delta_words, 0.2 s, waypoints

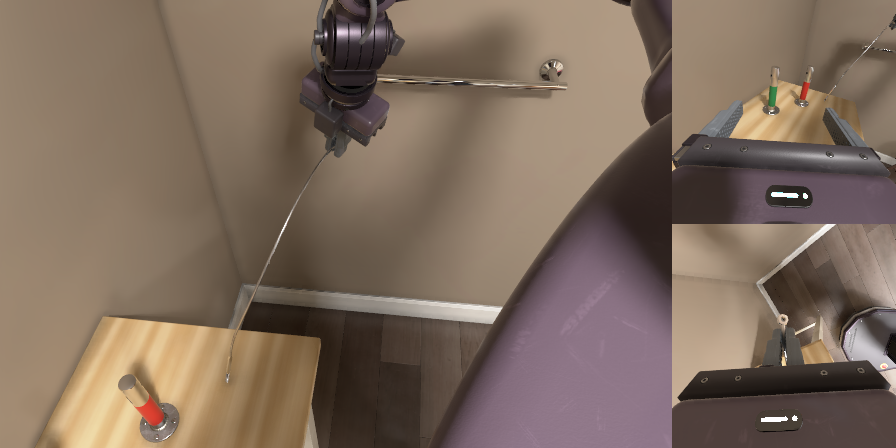R -13 453 569, -13 95 29, 79 27 -54, 5. L -323 625 -44, -23 11 97, 97 -6 24, 110. Camera 1582, -2 74 67, 100 3 0

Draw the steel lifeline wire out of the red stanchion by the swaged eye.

R left 23 up 30 near 39 ccw 3 close 5 L right 0 tipaway 0
